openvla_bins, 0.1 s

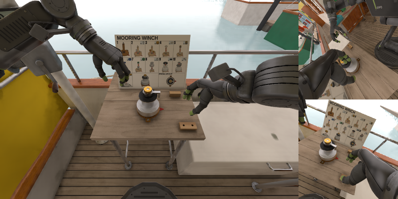R 144 16 389, -34 64 69, -1 -74 67, 56, tips 15 11 124, 24 83 126, 6 82 125, -10 40 66, -22 40 59. L -128 -72 399, 0 67 74, -96 -19 18, 53, tips 16 -13 124, 24 -80 126, 6 -81 125, -10 -40 66, -21 -39 59. Base. Head 0 38. Camera 470, 0 -68 -74

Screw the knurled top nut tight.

128 128 128 128 128 128 151 128 128 128 128 128 128 128 128 128 128 128 128 128 128 128 127 128 128 128 128 128 140 128 128 128 128 128 128 128 128 128 128 128 128 128 128 128 128 128 128 128 128
